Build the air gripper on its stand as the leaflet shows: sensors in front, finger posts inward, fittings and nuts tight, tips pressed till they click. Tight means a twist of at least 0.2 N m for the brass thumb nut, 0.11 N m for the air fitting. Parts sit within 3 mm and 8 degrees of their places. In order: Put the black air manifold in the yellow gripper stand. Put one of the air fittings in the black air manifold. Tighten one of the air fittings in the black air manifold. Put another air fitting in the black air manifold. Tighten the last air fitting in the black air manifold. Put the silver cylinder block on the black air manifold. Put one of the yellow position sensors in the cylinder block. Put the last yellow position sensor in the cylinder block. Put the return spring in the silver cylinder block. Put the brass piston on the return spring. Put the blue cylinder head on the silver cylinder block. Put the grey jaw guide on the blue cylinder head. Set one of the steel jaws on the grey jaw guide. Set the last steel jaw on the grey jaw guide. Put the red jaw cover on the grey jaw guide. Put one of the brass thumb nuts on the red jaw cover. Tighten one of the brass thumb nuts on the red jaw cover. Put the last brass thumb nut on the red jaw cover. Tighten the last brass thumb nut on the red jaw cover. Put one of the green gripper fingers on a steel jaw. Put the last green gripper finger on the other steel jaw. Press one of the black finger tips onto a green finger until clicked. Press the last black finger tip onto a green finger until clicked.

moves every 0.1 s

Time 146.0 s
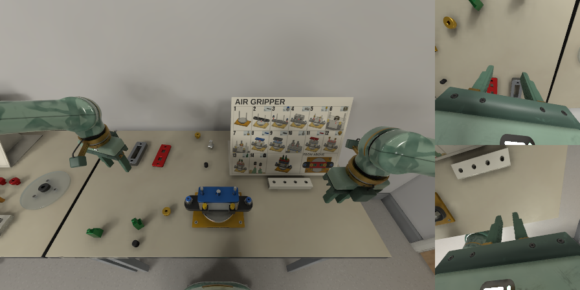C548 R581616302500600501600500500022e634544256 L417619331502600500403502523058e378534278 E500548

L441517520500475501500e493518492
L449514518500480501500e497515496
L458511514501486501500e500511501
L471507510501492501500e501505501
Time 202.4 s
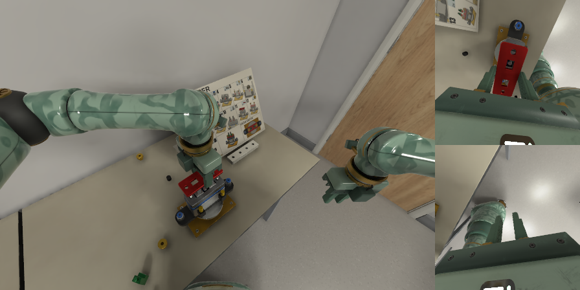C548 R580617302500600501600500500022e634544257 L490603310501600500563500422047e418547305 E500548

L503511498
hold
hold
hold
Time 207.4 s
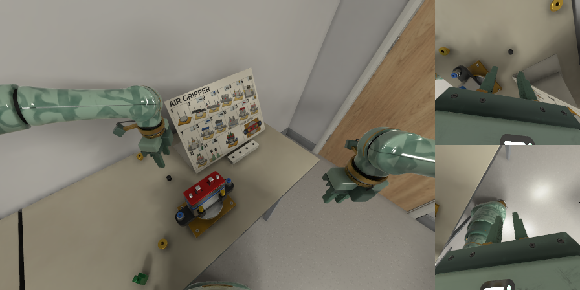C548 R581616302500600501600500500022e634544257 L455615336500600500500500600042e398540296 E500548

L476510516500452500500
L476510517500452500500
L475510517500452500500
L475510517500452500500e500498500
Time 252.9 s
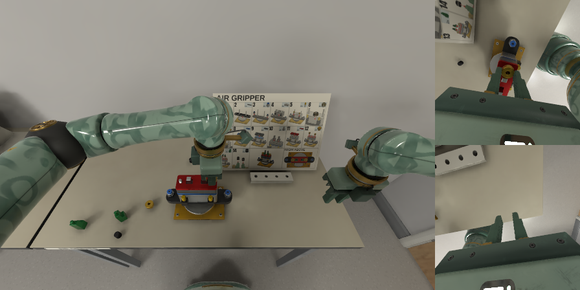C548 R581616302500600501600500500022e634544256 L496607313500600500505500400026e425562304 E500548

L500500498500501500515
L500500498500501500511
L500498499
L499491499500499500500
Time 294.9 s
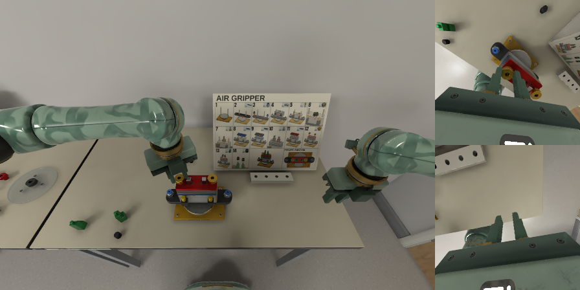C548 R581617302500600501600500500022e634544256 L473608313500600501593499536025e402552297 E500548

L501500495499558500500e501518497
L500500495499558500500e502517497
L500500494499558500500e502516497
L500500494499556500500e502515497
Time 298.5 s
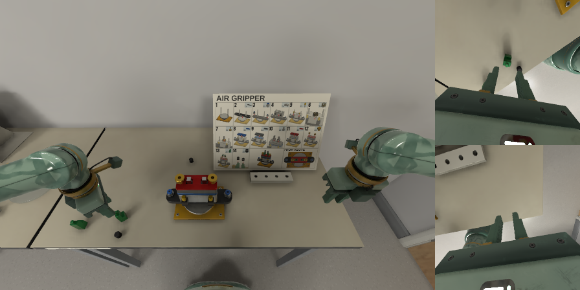C548 R581616302500600501600500500022e634544257 L421627299501600500558500419037e367560252 E500548

L500507499
hold
hold
hold
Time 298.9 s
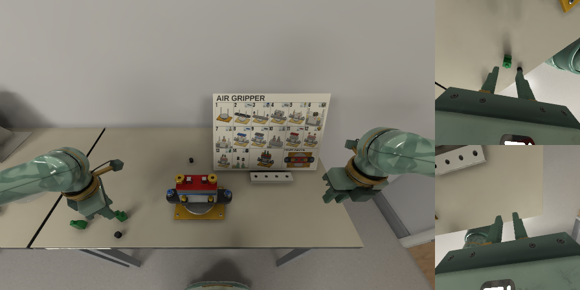C548 R581616302500600501600500500022e634544257 L421629299501600500558499419037e367561252 E500548

L500505501
L500511501
L501516501
L501519501
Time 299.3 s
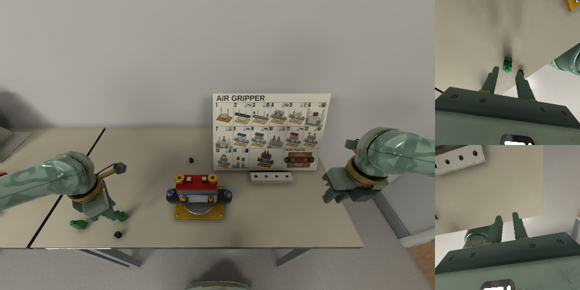C548 R581616302500600501600500500022e634544257 L421634300501600499558499419037e368563252 E500548

L500520500
L500518499
L500513499
L500508500
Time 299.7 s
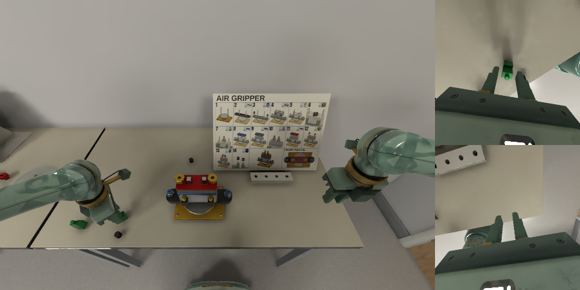C548 R581616302500600501600500500022e634544257 L421641300501600499558499419037e369566252 E500548

L500504500
hold
hold
L500499500500500500463
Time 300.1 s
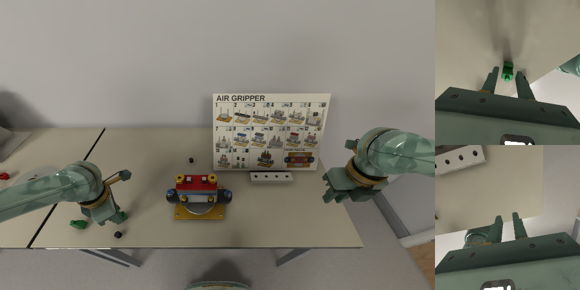C548 R581616302500600501600500500022e634544257 L421642300501600500558499419037e370567252 E500548

hold
hold
hold
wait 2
L500494499
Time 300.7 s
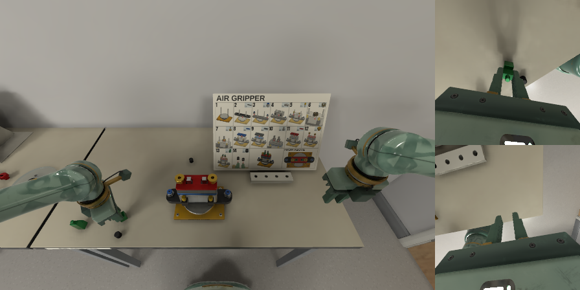C548 R581616302500600501600500500022e634544257 L421642300501600500558499419020e370567252 E500548

L502486498
L511478496500501500500
L522471493500502500500
L532469491499504500500
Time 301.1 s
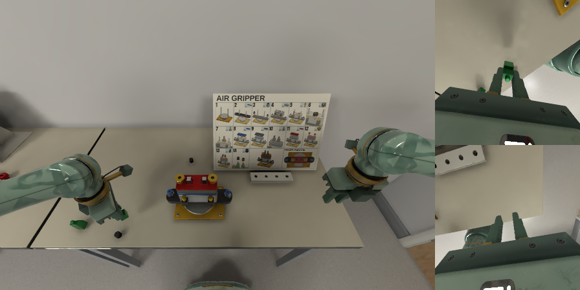C548 R581616302500600501600500500022e634544257 L427631298501600500556500417020e369565254 E500548

L539470491499505500500
L543471492500507500500
L545471494500508500500
L546472496499510500500
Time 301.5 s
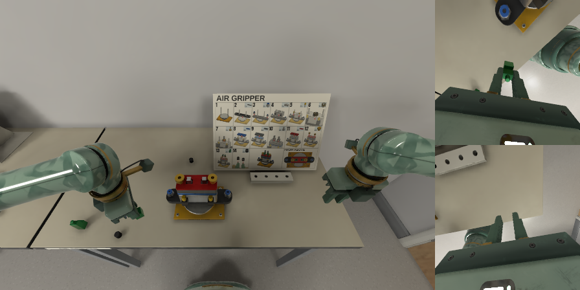C548 R581616302500600501600500500022e634544257 L445619294501600500547499412020e376568266 E500548

L546472499499511500500
L545473502500511500500
L546472504500512500500
L545472507500512500500
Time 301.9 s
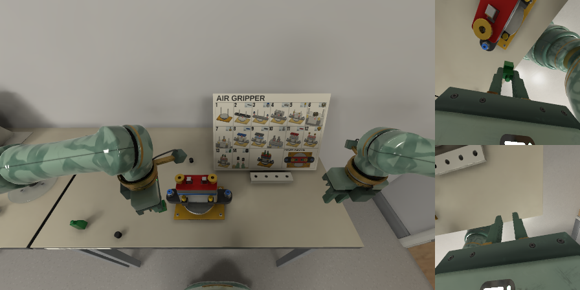C548 R581616302500600501600500500022e634544257 L464608295500600499531499405020e391565286 E500548

L544472511500513500500
L542473517500514500500
L540474522500515499500
L536479527500514499500
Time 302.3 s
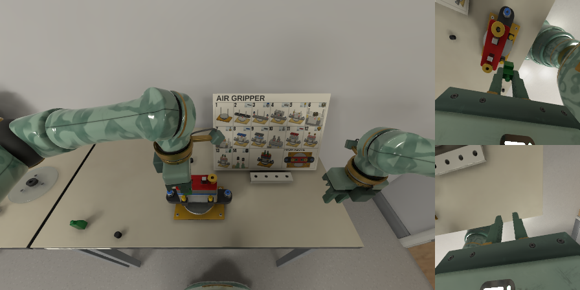C548 R581617302500600501600500500022e634544257 L482597303499600499511499401020e409557300 E500548

L531485530500513499500
L521497526501509499500
L510509519501505499500
L503513510
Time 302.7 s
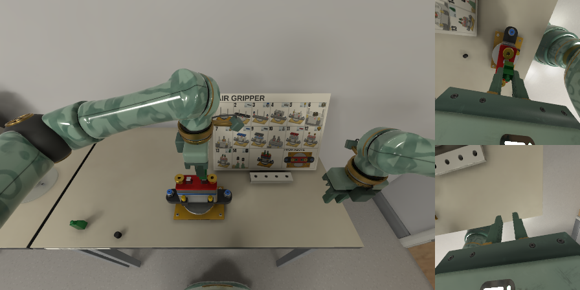C548 R581617302500600501600500500022e634544257 L490597313500600499499499400020e420557304 E500548

L500511503
L499506500
hold
hold
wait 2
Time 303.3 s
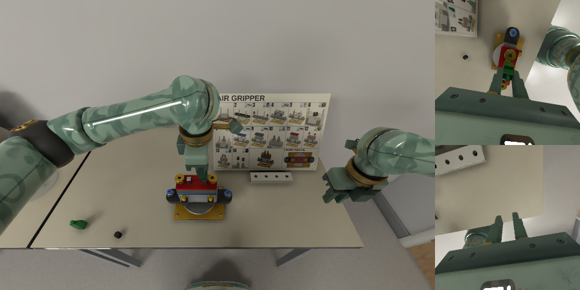C548 R581616302500600501600500500022e634544256 L490599313500600499500499400020e420560303 E500548

L500501499
L500502499
L500503499
L500504499e501507498
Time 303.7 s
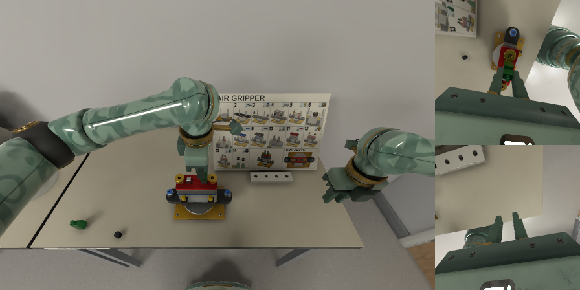C548 R581616302500600501600500500022e634544256 L490600313500600499500499400020e420561303 E500548

L500505499e501508498
L500505500
L500504500
hold
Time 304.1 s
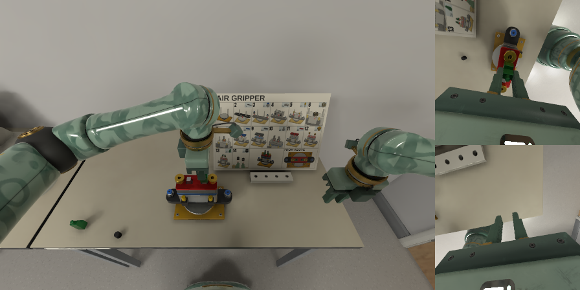C548 R581616302500600501600500500022e634544256 L490602313500600499500499400020e420564302 E500548

L500501499
hold
hold
hold
L499502499
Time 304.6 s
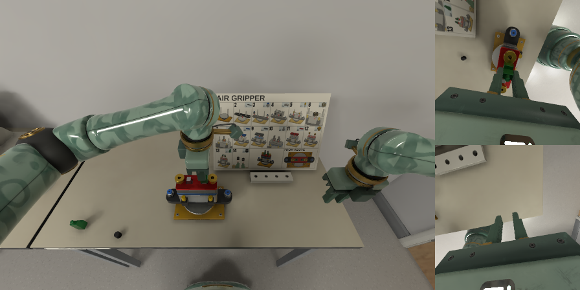C548 R581616302500600501600500500022e634544256 L490602313500600499500499400020e420564302 E500548

L499505499
L500506499
L500505499
L500503499
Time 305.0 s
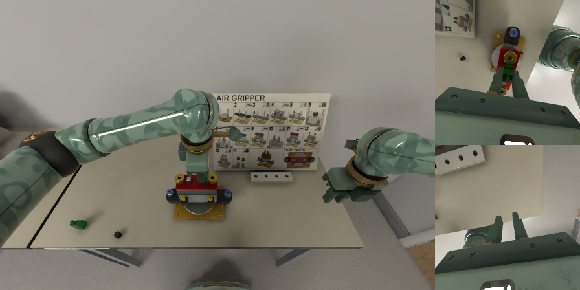C548 R581616302500600501600500500022e634544256 L490604313500600500500500400020e420566301 E500548

hold
hold
L500500499500500500515
L500500499500500500511
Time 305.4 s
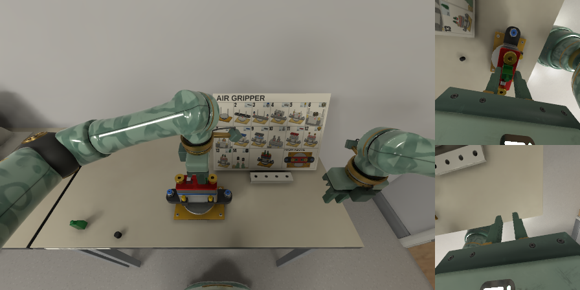C548 R581616302500600501600500500022e634544256 L490605313500600500500500400035e420566301 E500548

hold
hold
L500495500
L500488499
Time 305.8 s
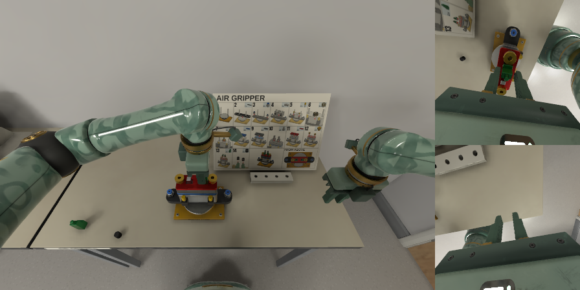C548 R581616302500600501600500500022e634544256 L490603313500600500500500400031e420566301 E500548

L499481499
L499477499
L493478498500497500500
L482484497500493500500
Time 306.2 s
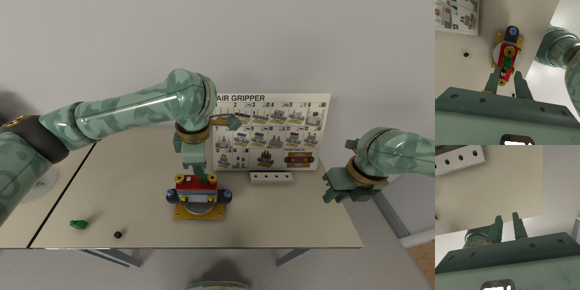C548 R580616302500600501600500500022e634544256 L488595312500600500503500400031e418558303 E500548

L466496494500485500506
L452508491499476500500
L443516489499471500500e446508471
L440519488500468500500
